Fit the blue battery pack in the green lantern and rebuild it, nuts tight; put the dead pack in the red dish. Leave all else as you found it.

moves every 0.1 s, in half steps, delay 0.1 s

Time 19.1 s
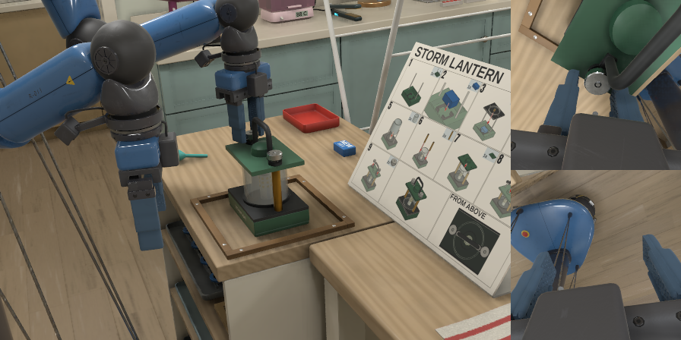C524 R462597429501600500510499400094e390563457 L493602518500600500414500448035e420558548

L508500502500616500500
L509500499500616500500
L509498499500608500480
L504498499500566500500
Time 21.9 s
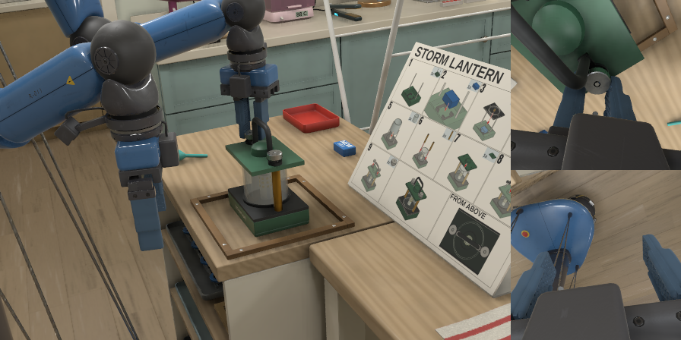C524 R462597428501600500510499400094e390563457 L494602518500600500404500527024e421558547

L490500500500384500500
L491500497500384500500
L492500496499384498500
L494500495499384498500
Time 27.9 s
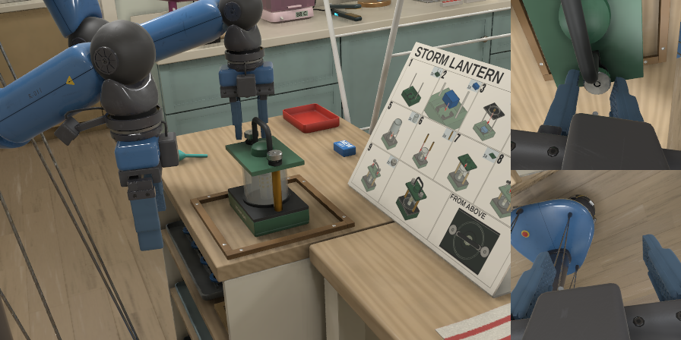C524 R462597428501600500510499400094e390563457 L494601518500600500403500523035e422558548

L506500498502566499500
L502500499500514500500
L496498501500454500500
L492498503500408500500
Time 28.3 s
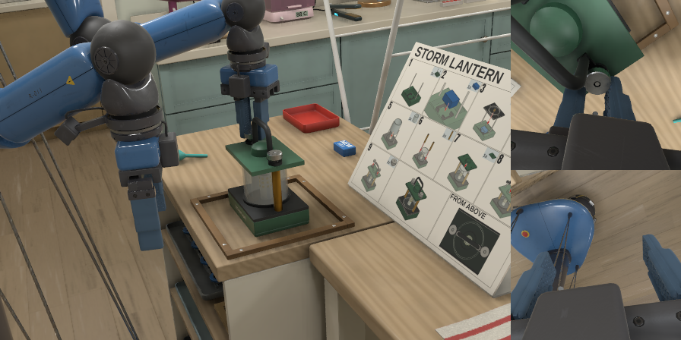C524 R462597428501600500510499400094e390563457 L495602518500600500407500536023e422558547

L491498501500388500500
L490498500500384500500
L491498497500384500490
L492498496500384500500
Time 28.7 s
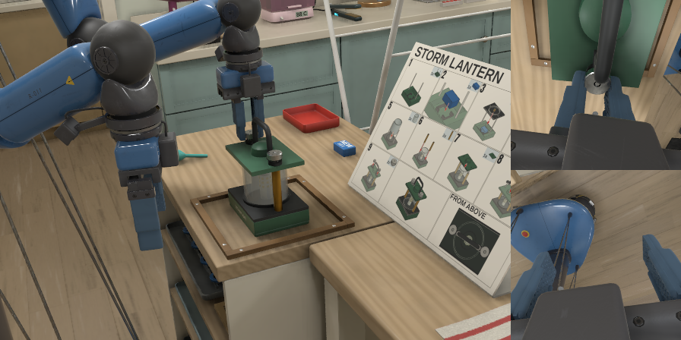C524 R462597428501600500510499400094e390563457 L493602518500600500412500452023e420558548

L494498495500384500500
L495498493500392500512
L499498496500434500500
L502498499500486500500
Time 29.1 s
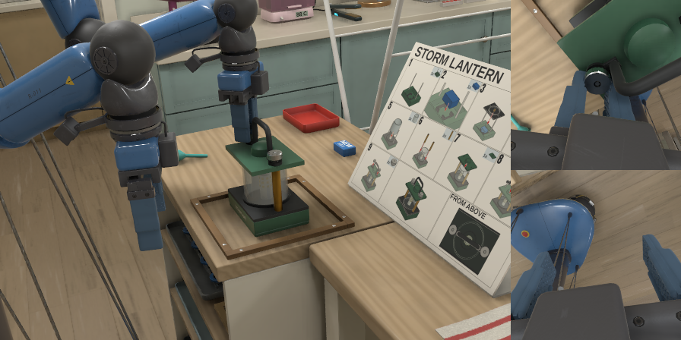C524 R462597428501600500510499400094e390563457 L491601517499600500466500406023e420559547

L503498505500546500500
L506498508500592500500
L505500507500612500500
L506500505500616500500
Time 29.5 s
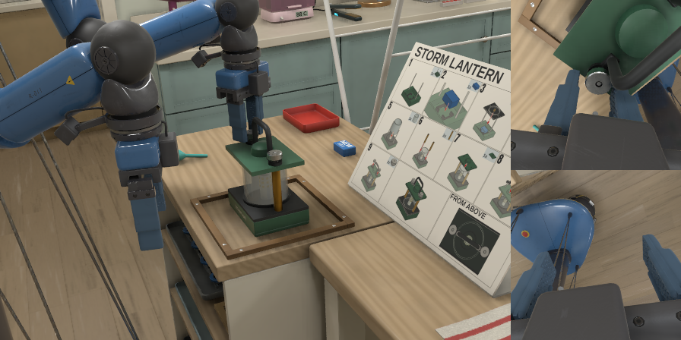C524 R462597429501600500510499400094e390563457 L492601518500600500421500439035e420558548

L507500503500616500500
L508500502500616500500
L509500499500616500500
L509500499500608500480
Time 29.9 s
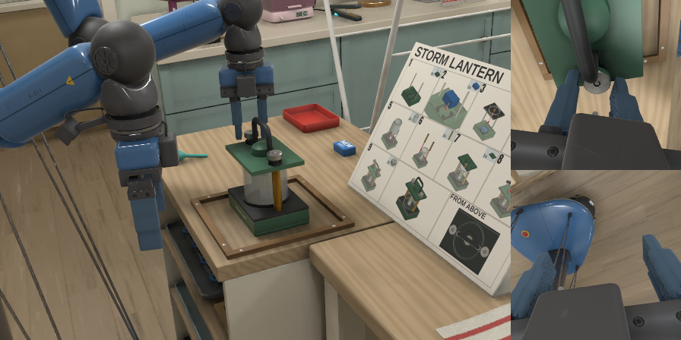C524 R462597428501600500510499400094e390563457 L494601518499600500401499513035e421558548

L504500499499566498500
L500500500499512498500
L496498501500454500500
L492498503500408500500
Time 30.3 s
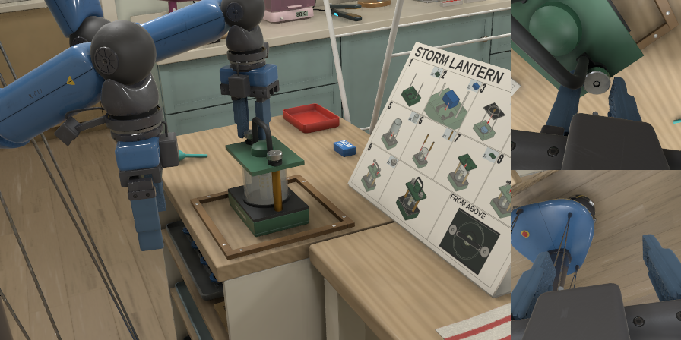C524 R462597428501600500510499400094e390563457 L495601518500600500407500536023e422558547

L491498501500388500500
L490498500500384500500
L492498498500384500491
L492498496500384500500
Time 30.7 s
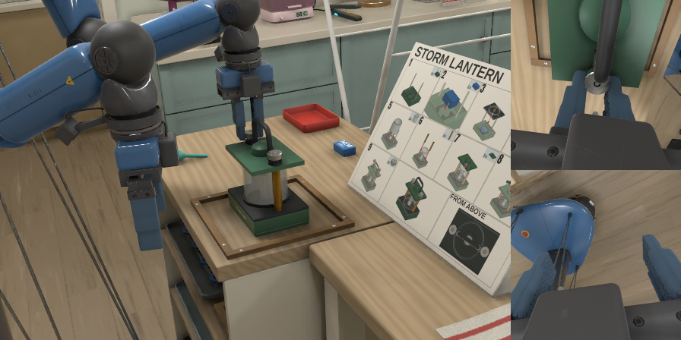C524 R462597428501600500510499400094e390563457 L492601518500600500412500452023e420559548

L494498495500384500500
L497498495500392500500
L499498496500434500500
L500498500500476500500
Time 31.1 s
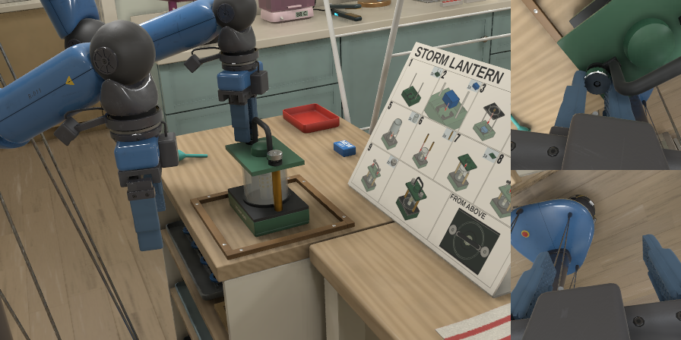C524 R462597428501600500510499400094e390563457 L491601517500600500466500406023e419559548

hold
hold
L501498502500502500512
L502498503500510500500
L503498505500550500500
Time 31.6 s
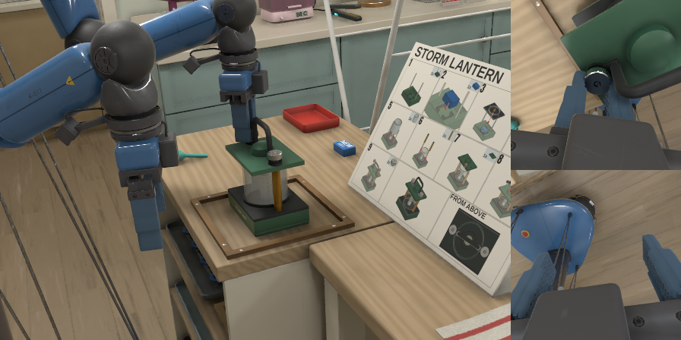C524 R462597428501600500510499400094e390563457 L491601517500600500467500406023e419559548

L506498508500592500500
L507500507500612500500
L506500505500616500500
L507500503500616500500
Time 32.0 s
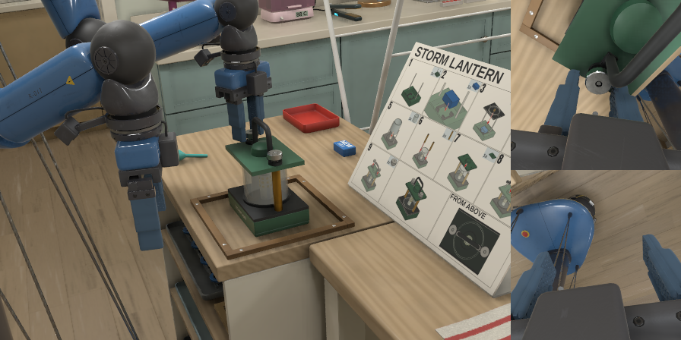C524 R462597429501600500510499400094e390563457 L493601518500600500414500448035e420558548

L508500502500616500500
L509500499500616500500
L508500497500608500480
L504500499500566500500
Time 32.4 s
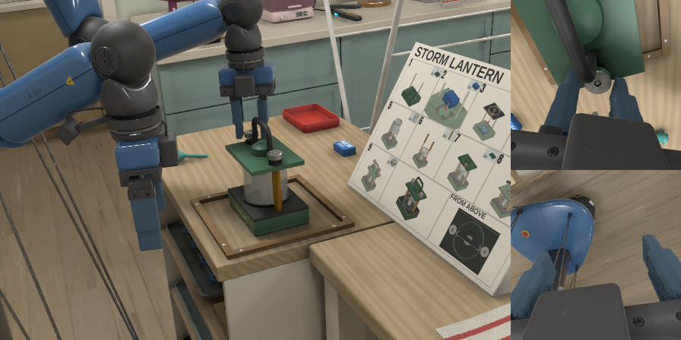C524 R462597428501600500510499400094e390563457 L495601518500600500406500533035e422558547

L500498500502514499500
L496498501502452499500
L492498503500406500500
L491498501500388500500
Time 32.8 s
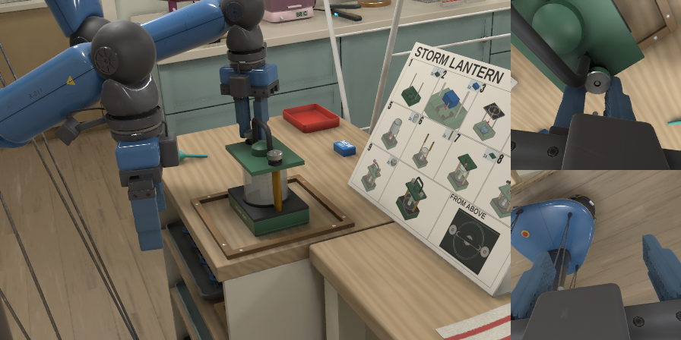C524 R462597429501600500510499400094e390563457 L494601518500600500404500526024e421558548

L492498498500384500500
L492498496500384500500
L494498495500384500500
L495498493499384498500
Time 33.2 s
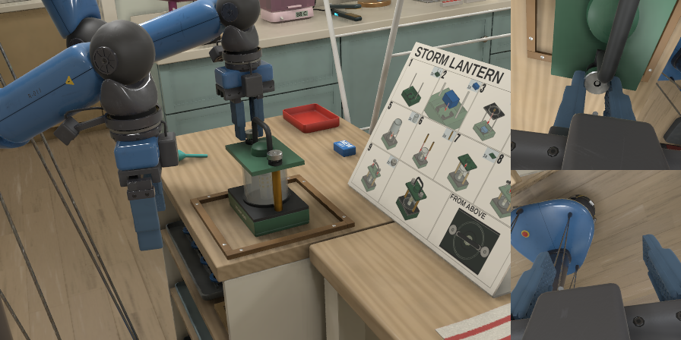C524 R462597429501600500510499400094e390563457 L492601518500600501418500442024e420558548

L498498494499392498511
L499498496500434500500
L503498501500486500500
L503500505500546500500
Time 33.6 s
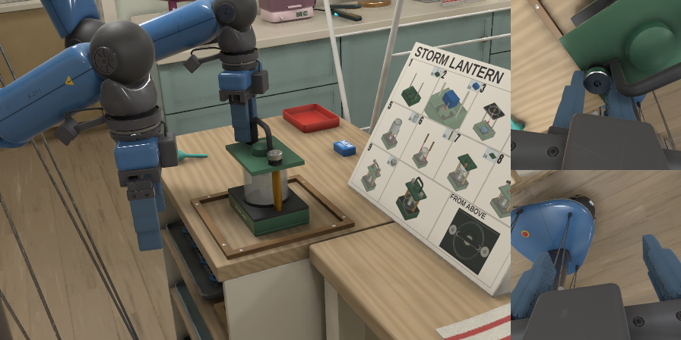C524 R462597428501600500510499400094e390563457 L492601517500600500467500406035e420558547

L503502508500592500500
L503500505500612500500
L505500504500616500500
L507498503500616500500
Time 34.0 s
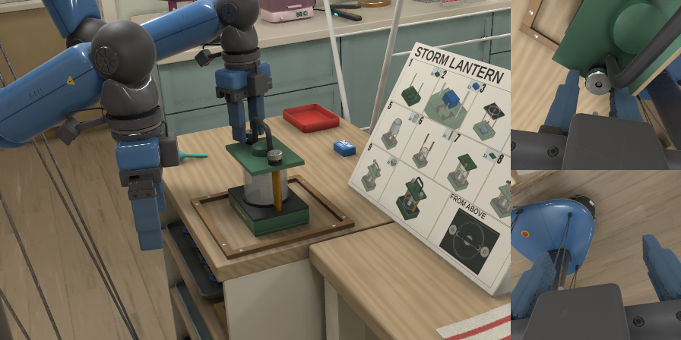C524 R462597429501600500510499400094e391563457 L493601518500600500414500448035e420558548

L508500502500616500500
L510500500500616500500
L509500499500608500480
L506498498500566500500
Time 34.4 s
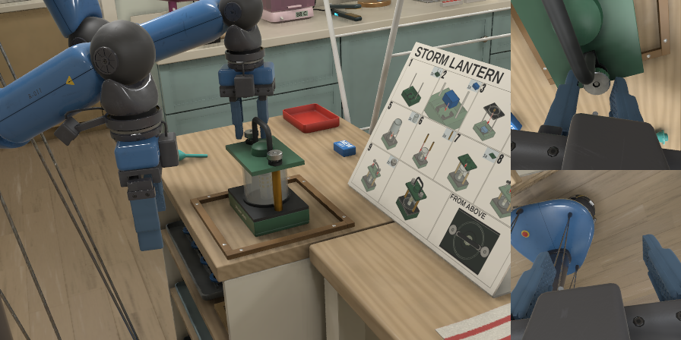C524 R462597428501600500510499400094e390563457 L494601518500600500406500533035e422558547

L500498500500512500500
L494500502500454500500
L491500501500408500500
L491500501500388500500
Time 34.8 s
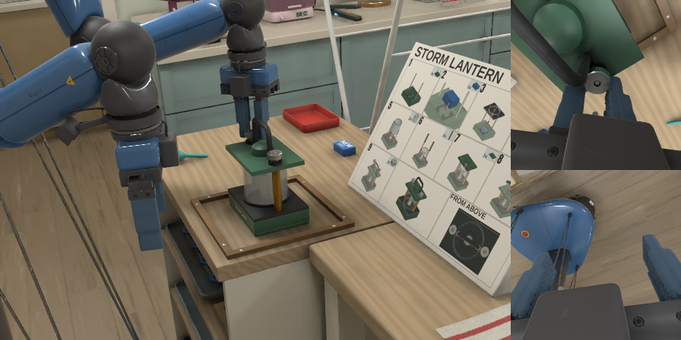C524 R462597428501600500510499400094e390563457 L494601518500600500404500527024e421558548

L490500500500384500500
L491500497500384500500
L492500496500384500500
L495500493500384500500
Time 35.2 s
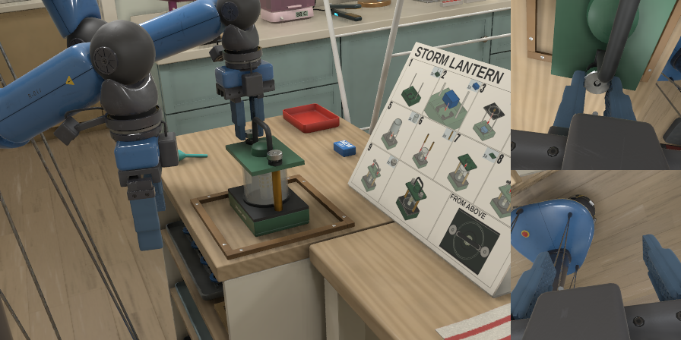C524 R462597428501600500510499400094e390563457 L492601518500600500419500442024e420559548

L495500493500394500511
L499500496500434500500
L502500499500486500500
L503500505500546500500
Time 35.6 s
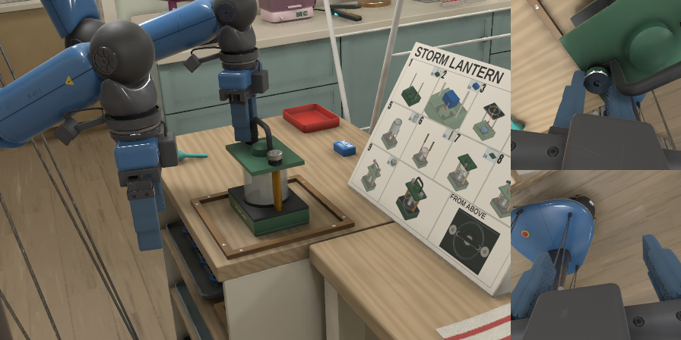C524 R462597428501600500510499400094e390563457 L491601517500600500467500406024e420559548

L506500508500594500500
L506500505500612500500
L506500505500614500500
L507498503500616500500
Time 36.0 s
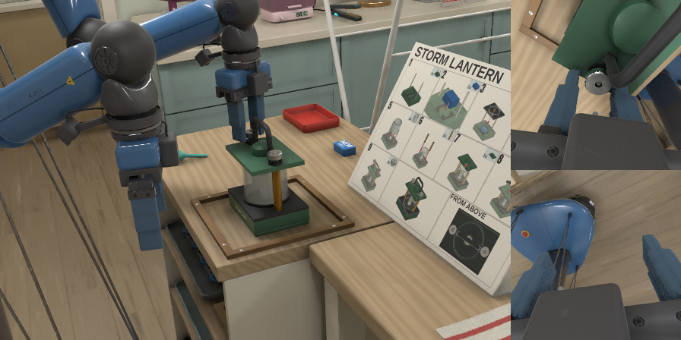C524 R462597429501600500510499400094e390563457 L493601518500600500414500448035e421558548

L508498502500616500500
L509500499500616500500
L509500499500608500480
L504498499499566498500
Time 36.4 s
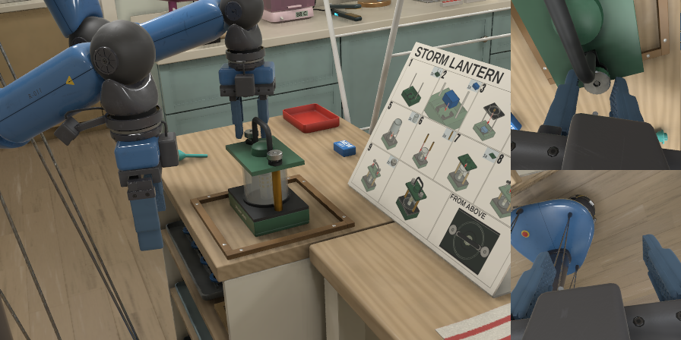C524 R462597428501600500510499400094e390563457 L494601518499600500406499533035e422558547

L500500500499514498500
L496500501500454500500
L492498503500406500500
L491498501500388500500
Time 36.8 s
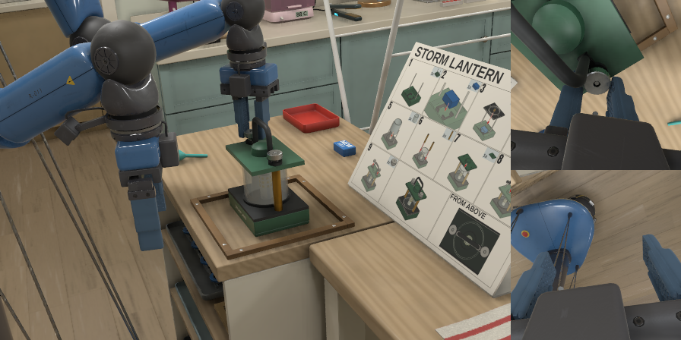C524 R462597428501600500510499400094e390563457 L494601518500600500404500527025e421558548

L490498500500384500500
L491498497500384500500
L492498496500384500500
L494498495500384500500
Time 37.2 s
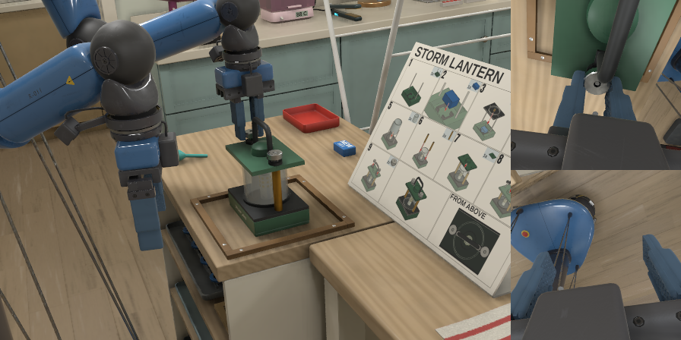C524 R462597429501600500510499400094e390563457 L492601518500600500419500442024e420559548

L495498493500392500511
L499498496500434500500
L500498500500488500500
L503498505500546500500
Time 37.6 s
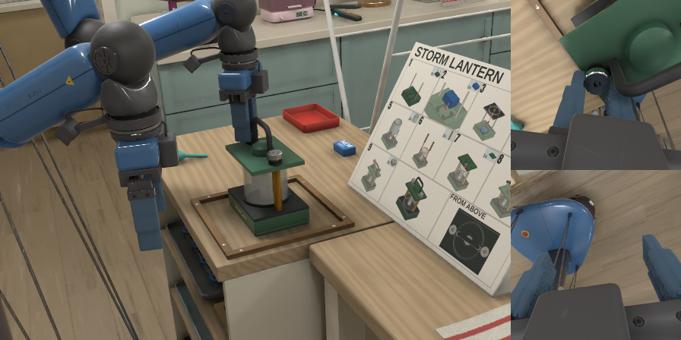C524 R462597428501600500510499400094e390563457 L491601517500600500467500406024e419559548

L505498507500592500500
L506500505500612500500
L506500505500616500500
L508500504500616500500
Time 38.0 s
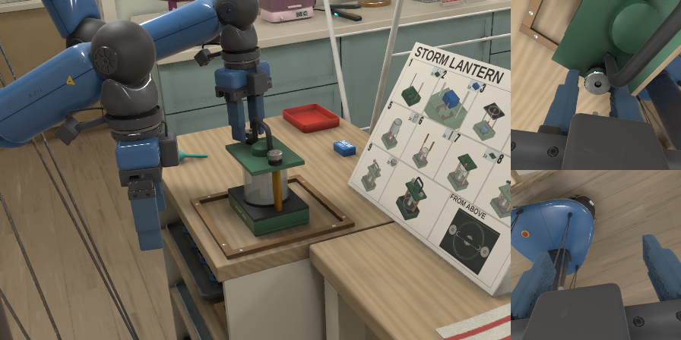C524 R462597429501600500510499400094e390563457 L493601518500600500414500448035e420558548

L508500502500616500500
L507500500500616500500
L508500497502608499480
L506498498502566499500
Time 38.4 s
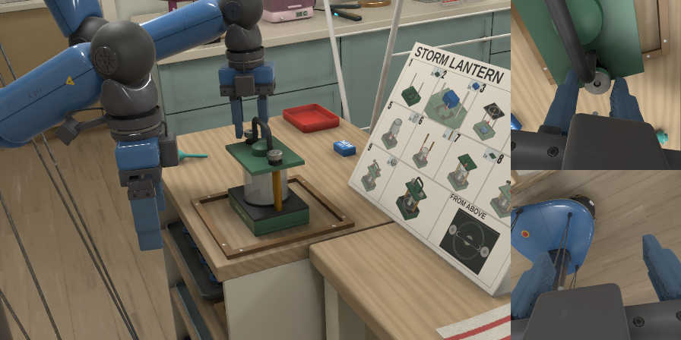C524 R462597428501600500510499400094e390563457 L494601518500600500406500533035e422558547

L500498500500512500500
L494500502500454500500
L492500503500408500500
L491500501500388500500
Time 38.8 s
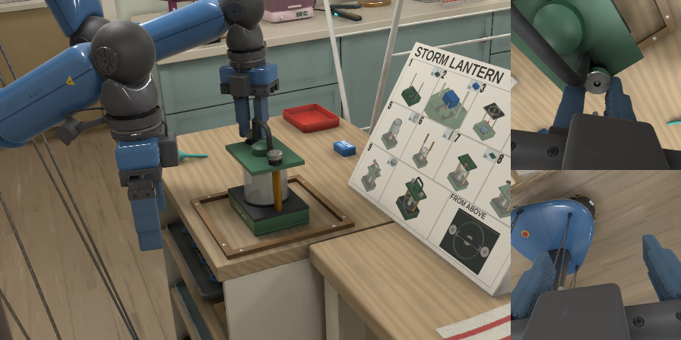C524 R462597428501600500510499400094e390563457 L494601518500600500404500527024e421558548

L490500500500384500500
L491500497500384500500
L492500496500384500500
L494500495500384500500
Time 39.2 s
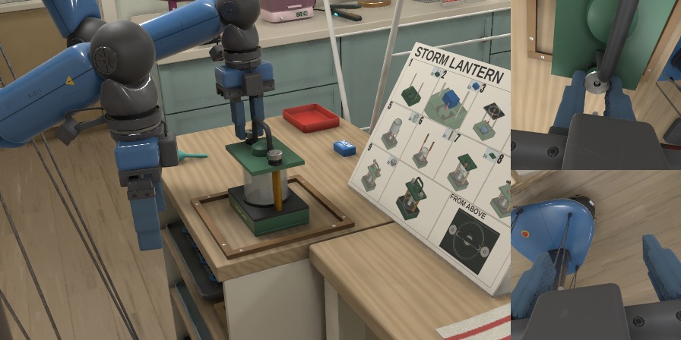C524 R462597428501600500510499400094e390563457 L492601518500600500418500442024e420558548

L495500493500392500500
L499500496500434500500
L500500500500478500500
hold
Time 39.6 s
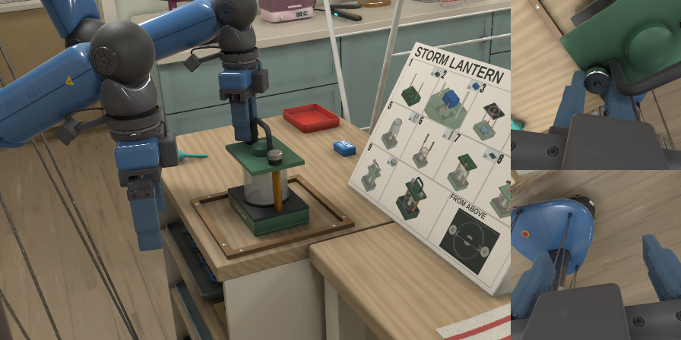C524 R462597428501600500510499400094e390563457 L491601517500600500468500405024e420559548

L501500502
L501500502500500500511
hold
L501500502500510500500
L503500505500550500500
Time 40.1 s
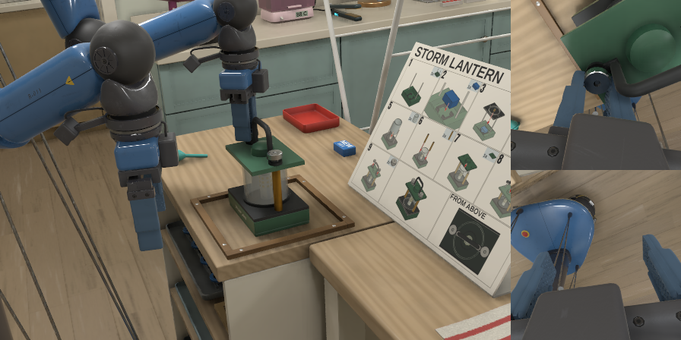C524 R462597428501600500510499400094e390563457 L491601517500600500465500406028e420559548

L506500508500592500500
L507500507500612500500
L508500504500616500500
L507500503500616500500
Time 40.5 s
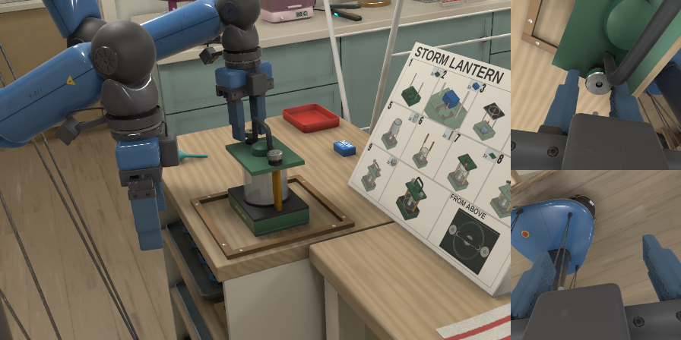C524 R462597429501600500510499400094e391563457 L493601518500600500409500458035e421558548

L508500502500614500500
L509500499500614500500
L509498499500608500480
L504498499499566498500
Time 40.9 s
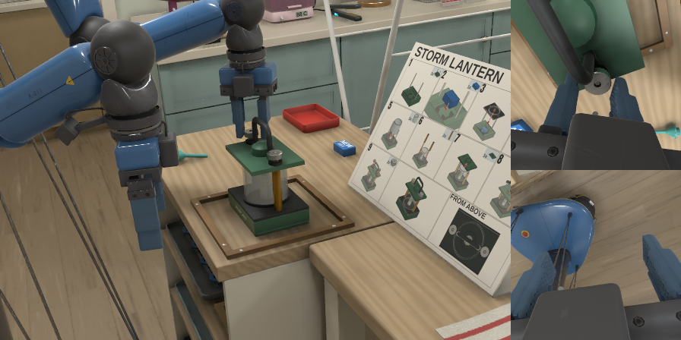C524 R462597428501600500510499400094e390563457 L495601518499600500409499542035e422558547

L500500500499514498500
L496500501500454500500
L492498503500408500500
L491498501500388500500
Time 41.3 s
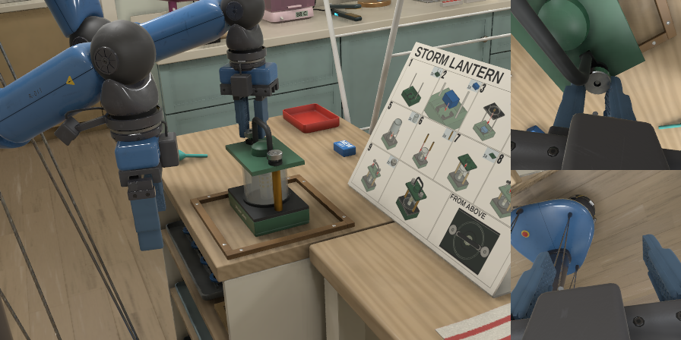C524 R462597429501600500510499400094e390563457 L494601519500600500401500516023e421558548

L491498497500384500500
L492498496500384500500
L494498495500384500490
L497498492500384500500
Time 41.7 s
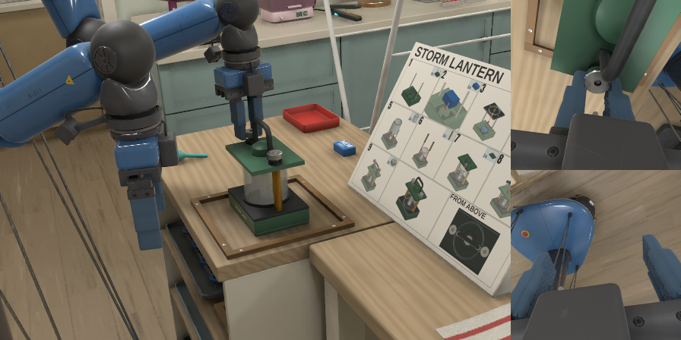C524 R462597429501600500510499400094e390563457 L492601518500600500418500442023e420558548

L498498494500392500512
L501498494499434498500
L503498498499486498500
L505498504500546500500
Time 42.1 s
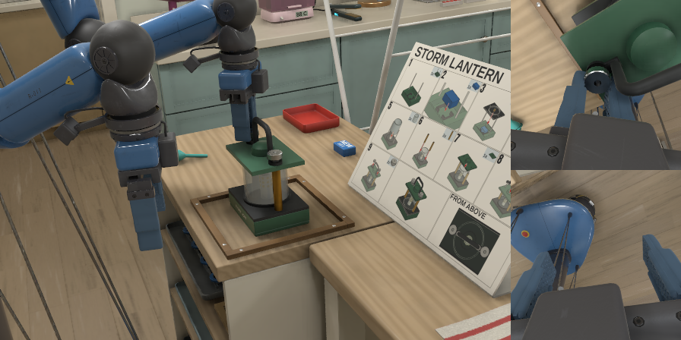C524 R462597428501600500510499400094e390563457 L491601517500600500466500406027e420559548

L506500505500594500500
L506500505500612500500
L506500505500614500500
L508500504500616500500
